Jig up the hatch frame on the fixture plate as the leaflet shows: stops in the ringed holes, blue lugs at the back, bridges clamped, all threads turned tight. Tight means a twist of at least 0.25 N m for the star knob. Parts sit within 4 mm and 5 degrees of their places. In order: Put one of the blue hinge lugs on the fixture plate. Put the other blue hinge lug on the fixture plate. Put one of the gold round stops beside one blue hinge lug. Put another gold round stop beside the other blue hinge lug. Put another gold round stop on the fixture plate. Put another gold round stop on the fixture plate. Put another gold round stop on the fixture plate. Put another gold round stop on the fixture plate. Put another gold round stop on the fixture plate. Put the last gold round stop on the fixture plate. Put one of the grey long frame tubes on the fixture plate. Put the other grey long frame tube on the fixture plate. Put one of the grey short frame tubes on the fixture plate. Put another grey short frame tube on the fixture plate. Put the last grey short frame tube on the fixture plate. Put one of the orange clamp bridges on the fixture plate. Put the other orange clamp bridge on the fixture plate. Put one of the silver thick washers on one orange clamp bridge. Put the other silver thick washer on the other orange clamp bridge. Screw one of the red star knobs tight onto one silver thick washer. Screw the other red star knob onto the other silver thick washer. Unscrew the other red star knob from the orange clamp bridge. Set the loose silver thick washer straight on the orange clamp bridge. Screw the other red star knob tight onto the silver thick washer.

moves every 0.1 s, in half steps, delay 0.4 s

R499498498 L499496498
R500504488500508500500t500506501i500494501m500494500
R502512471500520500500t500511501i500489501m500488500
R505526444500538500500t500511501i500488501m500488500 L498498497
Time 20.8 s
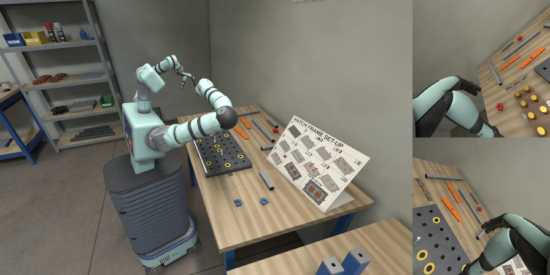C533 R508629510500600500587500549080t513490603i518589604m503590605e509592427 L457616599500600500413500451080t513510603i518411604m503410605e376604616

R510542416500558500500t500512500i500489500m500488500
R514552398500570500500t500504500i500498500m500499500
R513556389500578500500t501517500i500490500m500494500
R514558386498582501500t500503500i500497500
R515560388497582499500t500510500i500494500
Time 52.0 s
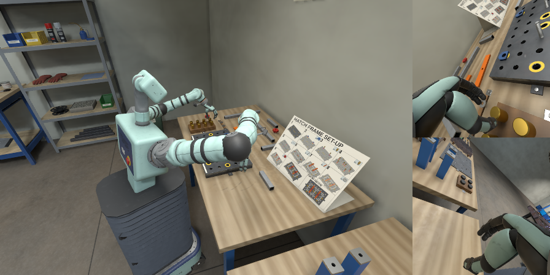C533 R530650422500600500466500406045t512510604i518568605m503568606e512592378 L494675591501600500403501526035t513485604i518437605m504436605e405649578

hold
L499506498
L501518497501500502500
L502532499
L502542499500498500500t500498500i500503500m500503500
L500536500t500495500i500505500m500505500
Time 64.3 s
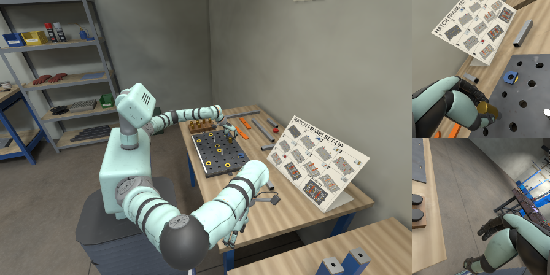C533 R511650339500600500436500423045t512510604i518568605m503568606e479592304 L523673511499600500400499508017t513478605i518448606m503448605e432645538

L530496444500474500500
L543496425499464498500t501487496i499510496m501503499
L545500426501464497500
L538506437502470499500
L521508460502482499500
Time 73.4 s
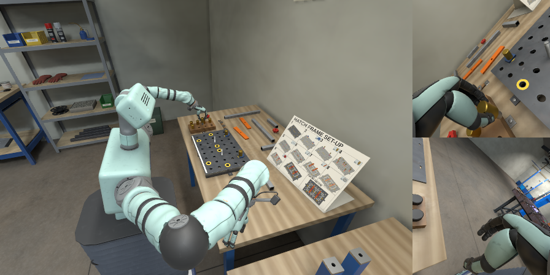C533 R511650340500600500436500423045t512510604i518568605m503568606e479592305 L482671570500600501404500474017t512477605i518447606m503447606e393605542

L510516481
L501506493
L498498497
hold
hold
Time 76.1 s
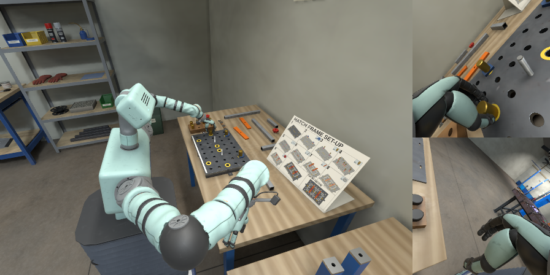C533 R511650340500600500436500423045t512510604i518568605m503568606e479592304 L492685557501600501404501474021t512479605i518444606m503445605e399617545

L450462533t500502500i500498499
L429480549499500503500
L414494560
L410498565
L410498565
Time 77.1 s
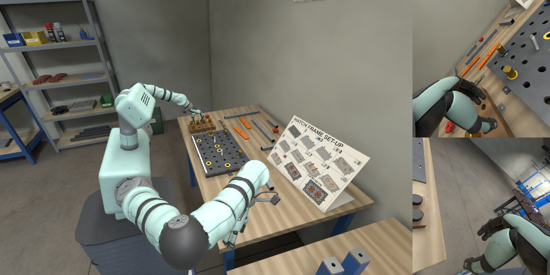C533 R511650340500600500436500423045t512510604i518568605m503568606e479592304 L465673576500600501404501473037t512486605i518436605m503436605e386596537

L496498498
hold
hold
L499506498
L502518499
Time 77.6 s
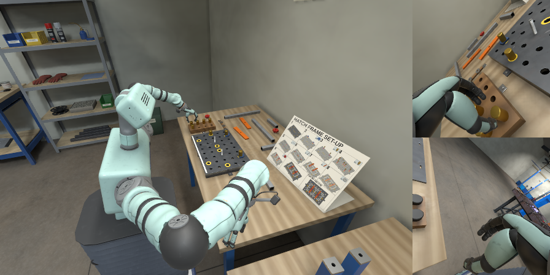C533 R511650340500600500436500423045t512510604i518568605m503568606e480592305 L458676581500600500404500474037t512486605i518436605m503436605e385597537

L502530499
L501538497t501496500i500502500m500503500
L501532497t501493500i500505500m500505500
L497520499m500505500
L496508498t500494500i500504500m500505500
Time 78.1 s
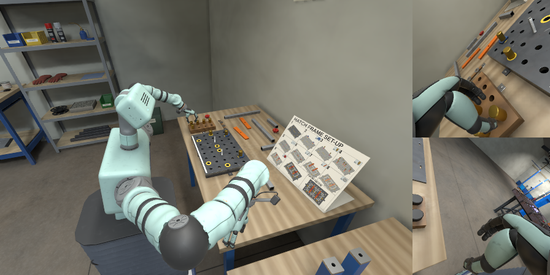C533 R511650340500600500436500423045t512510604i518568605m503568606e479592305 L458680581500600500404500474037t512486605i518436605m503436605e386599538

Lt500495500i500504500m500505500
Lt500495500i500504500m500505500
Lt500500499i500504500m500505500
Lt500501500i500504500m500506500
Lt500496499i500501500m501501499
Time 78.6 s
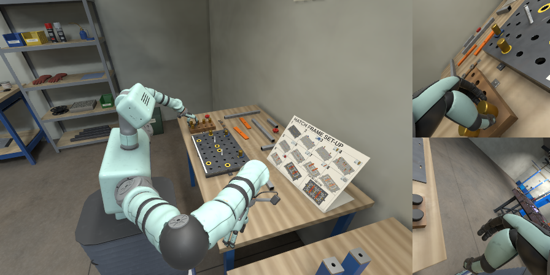C533 R511650340500600500436500423045t512510604i518568605m503568606e479592305 L459686581500600500404500474024t513478605i518441605m503442605e387601540

Lt500489498i500502499m501501499
Lt501484496i499504498m501501498
Li499506498m500504498
L499484498i499508498m500506498
L499466498t501489497
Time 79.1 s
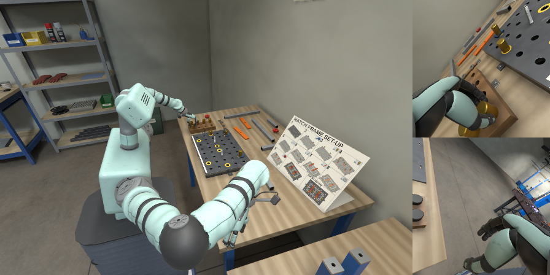C533 R511650340500600500436500423045t512510604i518568605m503568606e479592305 L459686581500600500404500474019t513477605i518445605m504446605e387601539

L499442498t501490497i500507498m500505498
L501422497t500491498i500505499m500504499
L514424497t500490497i500506498
L533438493t500489496i500507498m500505498
L556466482t501488496
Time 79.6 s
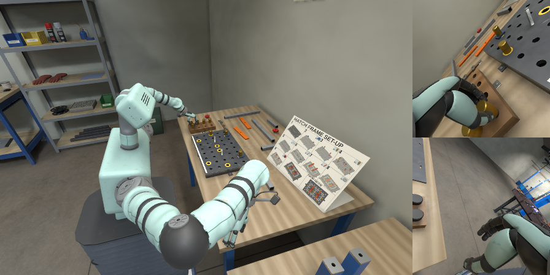C533 R511650340500600500436500423045t512510604i518568605m503568606e479592305 L459681581500600500404500474017t513475604i517445605m503445605e386598538

L574490465
L574506440t501488497m501505498
L562512419499500498500
L543514402
L522512393
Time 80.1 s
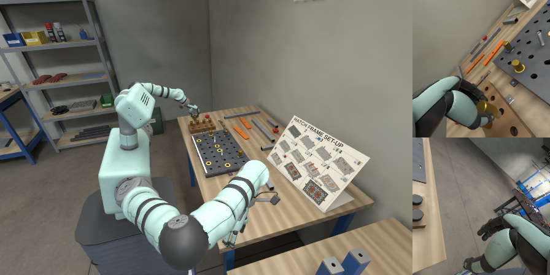C533 R511650340500600500436500423045t512510604i518568605m503568606e480592305 L469667578499600500404499474017t513475604i518445605m503445605e388598538

L497510396
L475512404e486482492
L457518421e481478488
L451522442e487476485
L463522468
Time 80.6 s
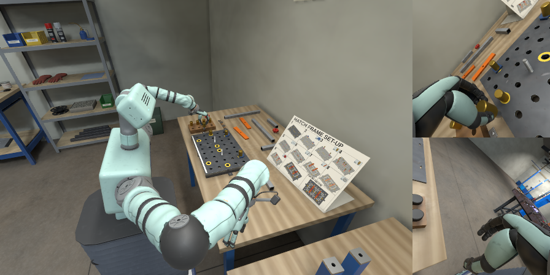C533 R511650340500600500436500423045t512510604i518568605m503568606e479592304 L481671554500600500404500474017t513475604i518445605m503445605e390599539

L480514486
L492508493
L496500498
L497496499
hold
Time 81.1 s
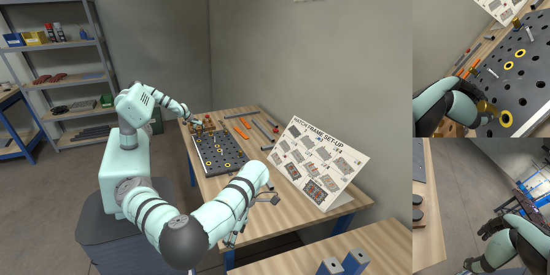C533 R511650340500600500436500423045t512510604i518568605m503568606e480592305 L472677538500600500404500474017t513475604i518445605m503445605e387594536

hold
hold
L497502499
L496508498502500499500
L496510498
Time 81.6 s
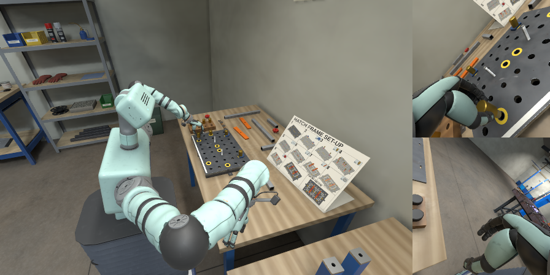C533 R511650340500600500436500423045t512510604i518568605m503568606e479592305 L472678538500600500404500474017t513475604i518445605m503445605e387594536

L496508498
L499512498
L499518498
L497520499
L497516499
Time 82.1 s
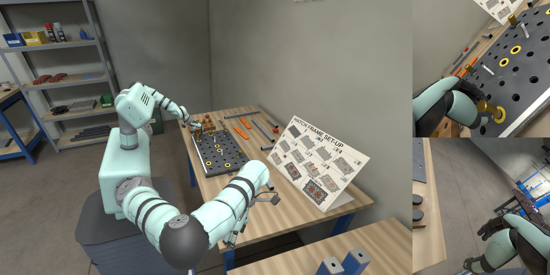C533 R511650340500600500436500423045t512510604i518568605m503568606e479592305 L471681538500600501404501474017t513475604i518445605m503445605e387596537

L497508499
hold
hold
hold
Lt501491498i499505499m500504499
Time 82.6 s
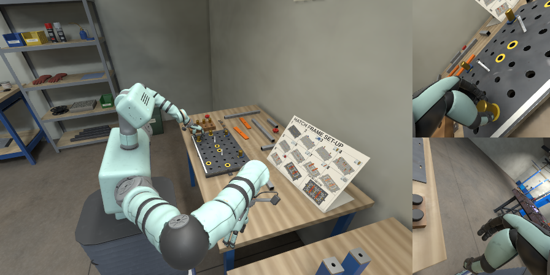C533 R511650340500600500436500423045t512510604i518568605m503568606e479592305 L471686538500600501404501474017t513475604i518445605m503445605e389599539

Lt500497500i500502500m500501500
Lt500501500i500499500m500499500
Lt500501500i500499500m500499500
L499488498t500502500i500498500m500498500
L499472498t500499500i500501500m500501500
L499452503t500502500i500498500m500498500
L500438509502498499500t500509499i500492500m500493500
L509446532500492500500i500493500
L517462559500486500500t500507500i499496500
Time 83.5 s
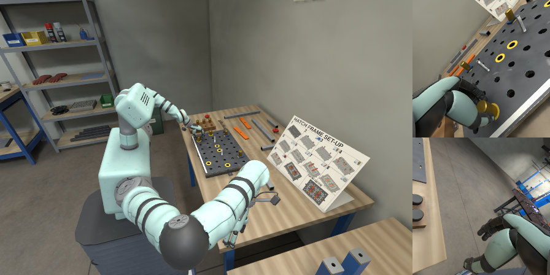C533 R511650340500600500436500423045t512510604i518568605m503568606e480592305 L471684538500600501404500474021t513477605i519443605m503443606e388597538

L525482585500482500500t500502500i499499500
L529494601500478500500
L531498607500476500500
L530498610502474499500
L530498610502474499500
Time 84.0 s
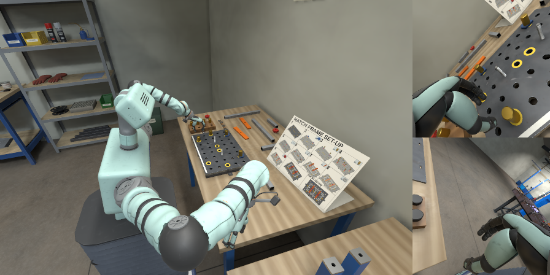C533 R511650339500600500436500423045t512510604i518568605m503568606e480592305 L474672547500600501406501466036t513485604i518437605m503436606e388595537

L532498609503474501500
L532500609503474501500
L531500607503474498500
L527504593504478500500
L520510572504482500500
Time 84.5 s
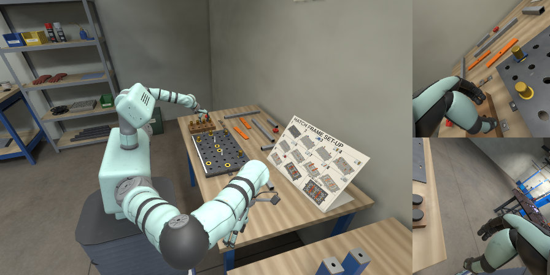C533 R511650340500600500436500423045t512510604i518568605m503568606e479592304 L483672577500600499416499446036t513485604i518437605m503436606e397612544

L510512542504488500500
L504510519504494500500
hold
hold
L497498499
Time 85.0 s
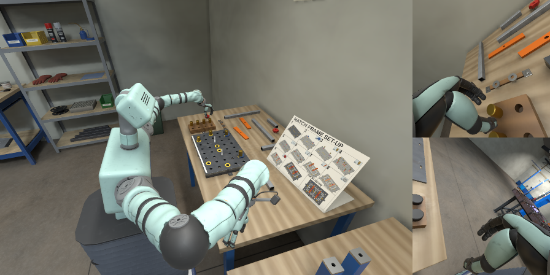C533 R511650340500600500436500423045t512510604i518568605m503568606e479592304 L491675602500600499428499431036t513485604i518437605m503436606e412626546

hold
L499498498
L501504497
L501514497
L501528497500498500500
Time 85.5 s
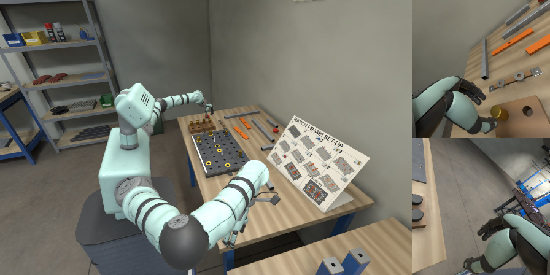C533 R511650340500600500436500423045t512510604i518568605m503568606e479592304 L491676603500600500429500430036t513485604i518437605m503436606e413627546

L501536497t500497500i500503500m500504499e510514497
L501530497t500495500i500505500m500506499e511512499
L499518498t500495500e508510498
L499508498t500496500i500505500m500505500
Lt500496500i500505500m500504500
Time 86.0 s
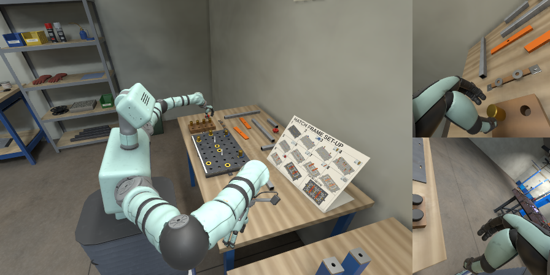C533 R511650340500600500436500423045t512510604i518568605m503568606e479592304 L492681603500600500430500429036t513485604i518437605m503436606e414630545

Lt500496500i500505500m500504500
Lt500501500i500505500m500504500
Li500505500m500504500
Li500500499m500504500
Li500499500m500505500
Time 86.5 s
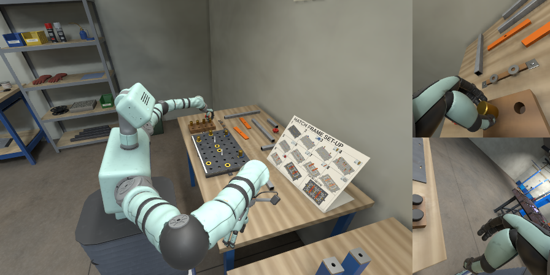C533 R511650340500600500436500423045t512510604i518568605m503568606e479592304 L492686603500600500430500429022t513479604i518444605m503444605e415631545

hold
L496496498t500495499i500504499m500500499
Lt500491499i500507499m500500499
Lt500493499i500505499
Lt500493499i500504499m501502499
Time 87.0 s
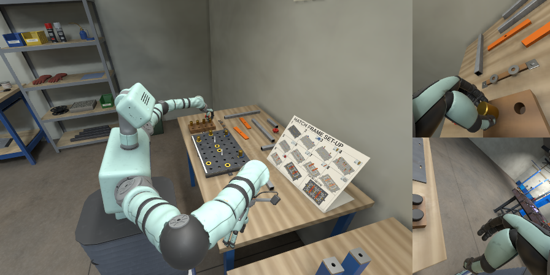C533 R511650340500600500436500423045t512510604i518568605m503568606e479592304 L492686603500600500430500429021t513481605i518446605m503449605e415631545

L499490498t500492498i500505498
L499478498
L498456497t500491498i499506498m500504499
L498432497t501491498
L498418492i499507498
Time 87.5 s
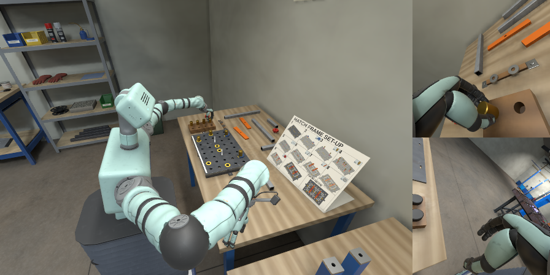C533 R511650340500600500436500423045t512510604i518568605m503568606e479592304 L492686603499600500430500429018t513479605i518448605m503448605e415631545

L499414482t501489497
L503424461t501488497i500508498m500504498
L507440434t501487497
L509458414499500498500i500509497
L510476400
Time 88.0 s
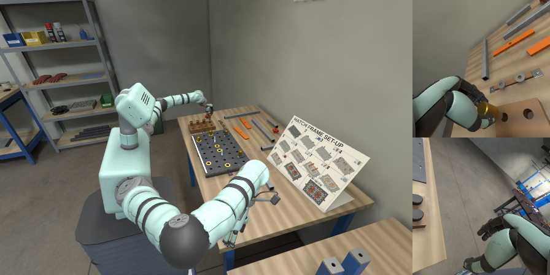C533 R511650340500600500436500423045t512510604i518568605m503568606e479592304 L492671602500600500430500429017t513479604i517448605m503449605e413623546

L511490393
L511496390
L511496390
L511496390
L511498390
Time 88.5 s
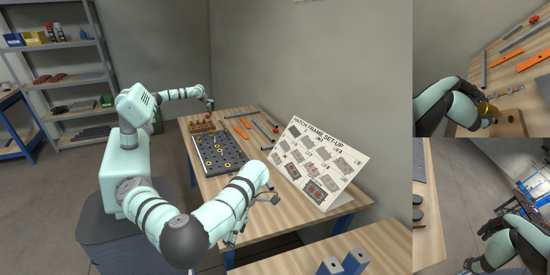C533 R511650340500600500436500423045t512510604i518568605m503568606e479592304 L495660582500600501430501429017t513478604i518449605m503449605e405615545

L513498389
L514498391
L512500392
L510516400
L507538415e546526497
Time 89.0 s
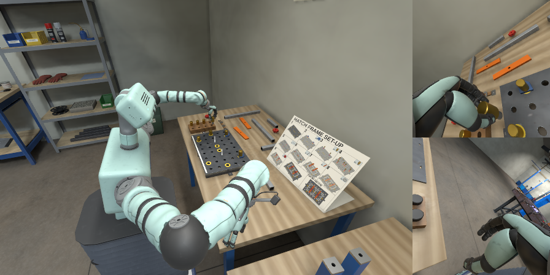C533 R511650340500600500436500423045t512510604i518568605m503568606e479592304 L498660552501600501430501429017t513479604i518449605m503449605e407615545

L506556433
L505566451
L501560469
L498538485
L498518492
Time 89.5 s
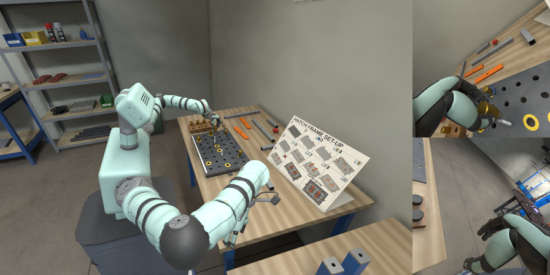C533 R511650340500600500436500423045t512510604i518568605m503568606e479592304 L502666526501600501430501429017t513479604i518449605m503449605e419621545

hold
hold
hold
hold
hold
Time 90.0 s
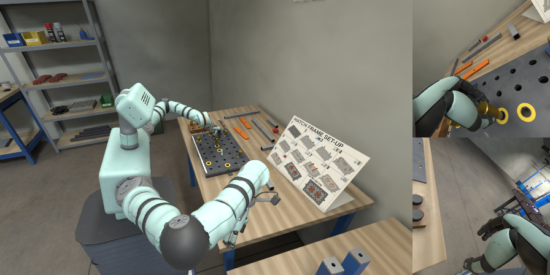C533 R511650340500600500436500423045t512510604i518568605m503568606e479592304 L502678520500600500430500429017t513479604i518449605m503449605e422627544

L498496501
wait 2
L498502501498500501500
L501508502
L501508502
L498506501501500502500
L497512499
L499518498
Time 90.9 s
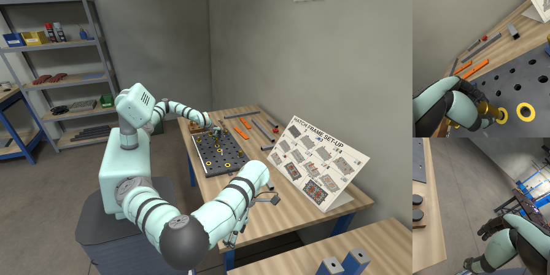C533 R511650340500600500436500423045t512510604i518568605m503568606e479592304 L502679521500600499430499429017t513479604i518449605m503449605e422628544

L497520499
L497518499
L497508499t502487497m500504499
hold
hold
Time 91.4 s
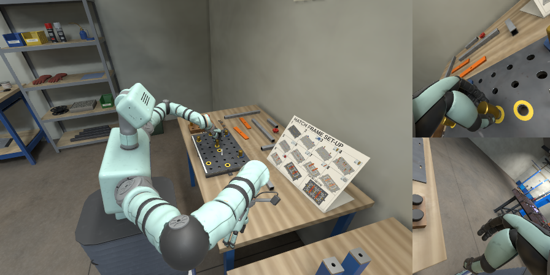C533 R511650340500600500436500423045t512510604i518568605m503568606e479592304 L503684521499600500430499429017t513479604i518449605m503449605e423630544

L497498499t502490498i499506498m500503499
Lt500497499i500502499m500501499
Lt500501500i500499500m500499500
L500496500t500502500i500499500m500498500
L500486500t500502500i500498500m500498500
L497472499t500499500i500501500m500499500
L495452503t500503500i500497500m500497500
L495438512t500507500i500491500m500490500
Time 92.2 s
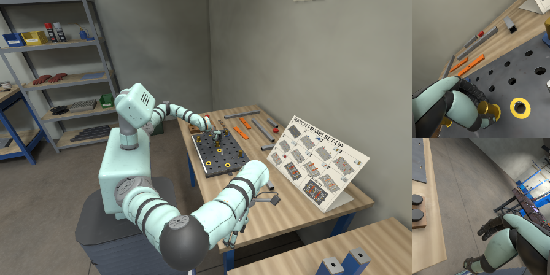C533 R511650340500600500436500423045t512510604i518568605m503568606e479592304 L503686521499600500430499429019t513480604i519447605m503448605e423631544

L487446535t500506500
L480462562t500503500i499493500
L473480586m501497500
L467494604499500498500t500499500
L465498609i500499500
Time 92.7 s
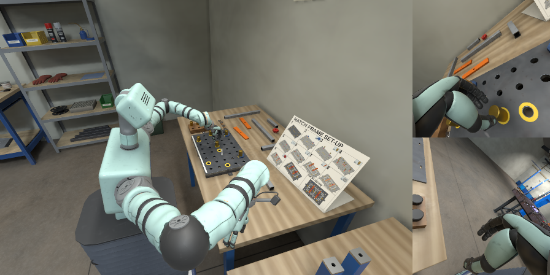C533 R511650340500600500436500423045t512510604i518568605m503568606e479592304 L502675523499600500430499429030t513484605i518442605m503442605e419624545

L465498609
L465498609502500499500
L465498609
L465498609
L465498609
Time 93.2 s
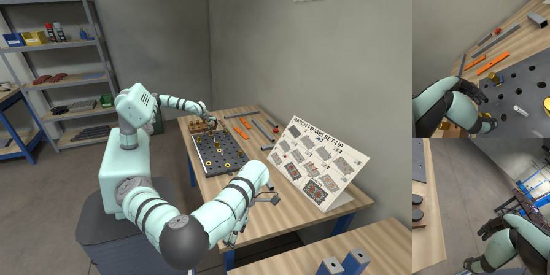C533 R511650340500600500436500423045t512510604i518568605m503568606e479592304 L494672549499600499430499429036t513485605i518437605m504437605e403615545

L465498609502500499500
L466498607
L472504592
L476510571
L485512543
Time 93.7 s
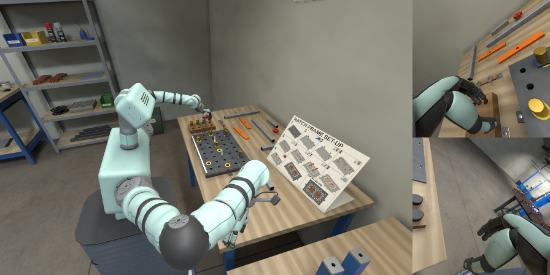C533 R511650340500600500436500423045t512510604i518568605m503568606e479592304 L485673580500600499429499429036t513485605i518436605m504437605e398612544

L494510517
hold
hold
L498496497
hold
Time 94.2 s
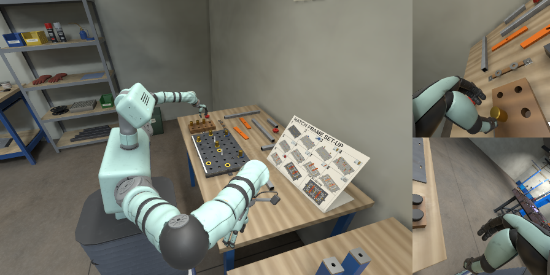C533 R511650340500600500436500423045t512510604i518568605m503568606e479592304 L479675600500600499429500429036t513485605i518436605m504437605e401617545

hold
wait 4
L500504496
L502516495
L502528496502500499500
L501536497t499497500i500503500m500503500e512510500
